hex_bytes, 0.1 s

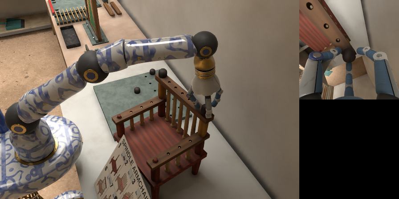R 188 666 673, 16 99 1, 86 -13 -49, 45, tips 0 -31 146, 26 15 147, -26 15 147. Base. Camera 1064, 0 68 73, 100 1 0

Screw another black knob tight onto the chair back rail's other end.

8037FD80080080257CAFC800800800800800800800800800800800800
